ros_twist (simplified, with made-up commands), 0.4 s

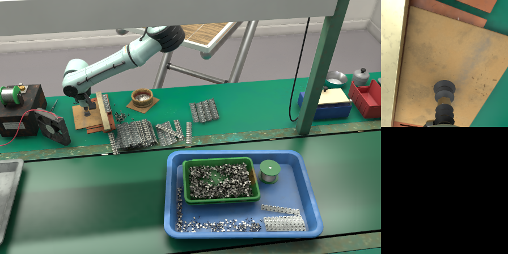R 729 -111 7, 1 -1 -100, 97 -23 1, 0. Camera 1490 759 956, -64 -34 -69, -47 88 0

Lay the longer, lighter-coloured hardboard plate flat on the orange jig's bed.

twist: {linear: {x: 0.000, y: -0.001, z: 0.000}, angular: {x: 0.00, y: 0.00, z: 0.00}}
gripper: {position: 0.040}
